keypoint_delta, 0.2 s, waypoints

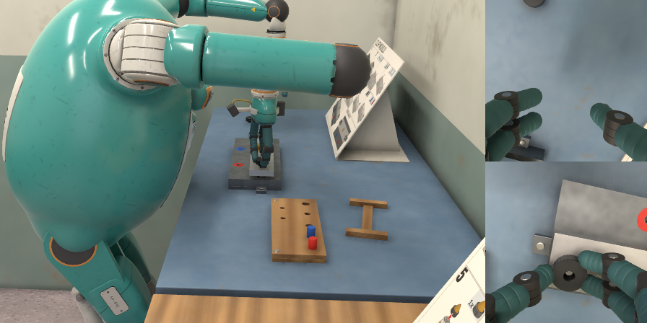R 52 462 1298, -1 100 1, -22 -1 98, 19, tips 0 -18 145, 12 18 146, -12 19 146. L 103 414 1748, 2 100 -4, 97 -1 24, 40, tips 0 29 145, 12 -28 147, -12 -28 147. Base. Camera 533, 1 34 94, 100 -2 0

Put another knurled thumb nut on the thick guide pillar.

R500500500496500515502501486t500513495i500490497m500490497 L489519519504500504497500495t500500500i500500500m500500500 B500500500
